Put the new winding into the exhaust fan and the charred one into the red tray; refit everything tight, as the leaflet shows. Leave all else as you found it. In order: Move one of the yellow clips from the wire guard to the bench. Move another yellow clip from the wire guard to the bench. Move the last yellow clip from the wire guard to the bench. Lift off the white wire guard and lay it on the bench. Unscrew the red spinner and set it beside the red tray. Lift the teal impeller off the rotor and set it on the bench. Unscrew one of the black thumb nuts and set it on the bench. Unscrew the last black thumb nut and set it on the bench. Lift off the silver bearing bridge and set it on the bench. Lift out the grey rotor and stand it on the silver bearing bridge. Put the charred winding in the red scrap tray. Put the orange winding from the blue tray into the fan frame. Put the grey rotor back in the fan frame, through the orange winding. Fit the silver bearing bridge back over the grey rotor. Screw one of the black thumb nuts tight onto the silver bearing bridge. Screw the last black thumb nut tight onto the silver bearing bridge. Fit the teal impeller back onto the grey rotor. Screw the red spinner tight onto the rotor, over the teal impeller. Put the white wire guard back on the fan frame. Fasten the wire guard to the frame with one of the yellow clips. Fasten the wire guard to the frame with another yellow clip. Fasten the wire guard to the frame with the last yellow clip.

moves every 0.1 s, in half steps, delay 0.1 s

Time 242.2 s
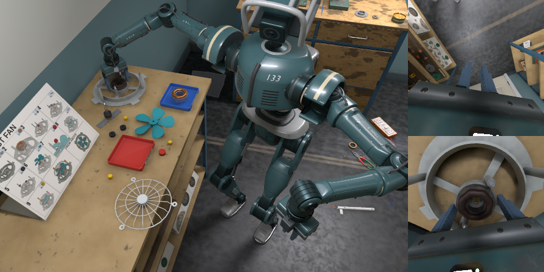C549 R390762561500600500419500441088e459682579 L556734352500600500558500418020e628688374

R500500500500500500460
R500500500500500500490
R500498500500500500490
R500496500500500500490
R500490500
R500482500
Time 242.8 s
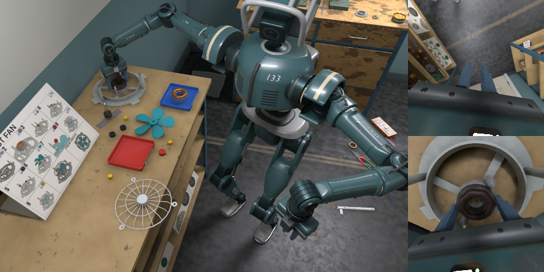C549 R390762561500600500419500441079e459682579 L556734352500600500558500418020e628688374

R500472500
R500464500
R500452500
R500446500
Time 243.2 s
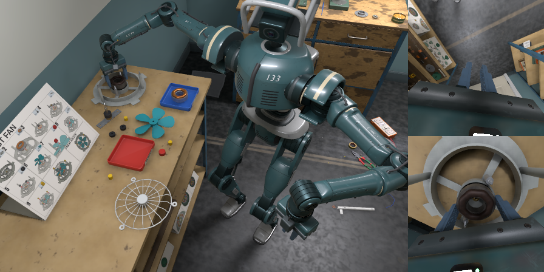C549 R390757561501600500419501441079e460681580 L556734352500600500558500418020e628688374

R500442500
R500440500
R500444500
R501458498e504504505
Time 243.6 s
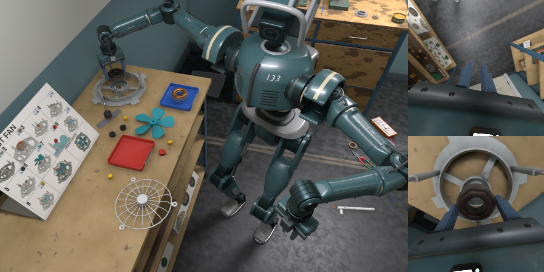C549 R390746562501600500419500441079e461679581 L556734352500600500558500418020e628688374

R503476499
R501488498
hold
hold
hold
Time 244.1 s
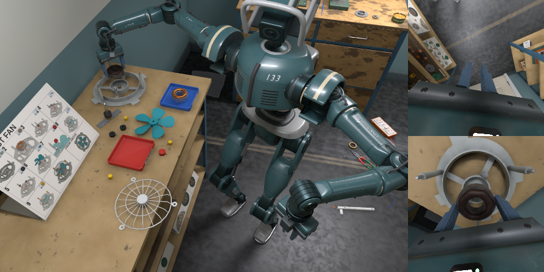C549 R390742562501600500419500441079e462680582 L556734352500600500558500418020e628688374

R511490460
R524488424
R529486401499500502500
R530486404
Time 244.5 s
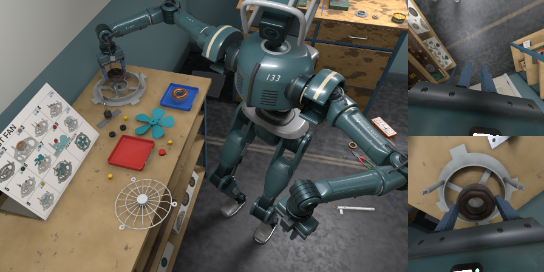C549 R393741552500600500419500441079e462680582 L556734352500600500558500418020e628688374

R529486406
R527486405
R530486397
R532486394
